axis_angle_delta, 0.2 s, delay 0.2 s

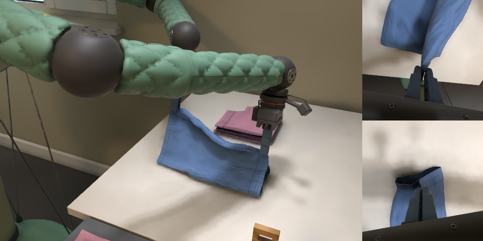R 911 56 108, -4 -24 -97, -16 -96 24, 3. L 635 151 158, -10 -16 -98, -15 -97 18, 8. Base. Camera 904 -763 622, -23 85 -47, 96 26 0

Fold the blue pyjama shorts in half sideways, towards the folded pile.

right position: 0.5 3.0 -2.5; rotation: -0.99 0.13 -0.01 3.9; gripper: 0.0
left position: 0.9 4.8 -4.0; rotation: -0.86 0.51 0.03 2.8; gripper: 0.6
base: 0.0 0.0 0.0
